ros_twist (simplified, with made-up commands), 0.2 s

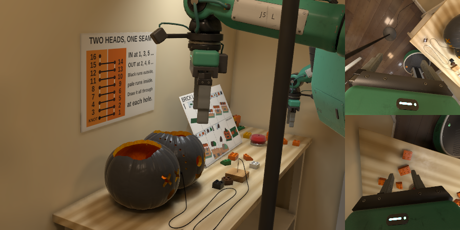R 25 -707 863, 0 -1 -100, 8 100 -1, 49. L 565 418 1163, 0 0 -100, 0 -100 0, 110. Base. Camera 636 1219 1345, -2 -97 -24, -100 1 5

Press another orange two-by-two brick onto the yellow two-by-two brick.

right_twist: {linear: {x: -0.113, y: 0.078, z: -0.116}, angular: {x: -0.01, y: 0.00, z: -0.74}}
right_gripper: {position: 0.049}
left_twist: {linear: {x: 0.001, y: 0.003, z: -0.002}, angular: {x: 0.00, y: 0.00, z: 0.00}}
left_gripper: {position: 0.110}
cmd_vel: {linear: {x: 0.000, y: 0.000}, angular: {z: 0.00}}
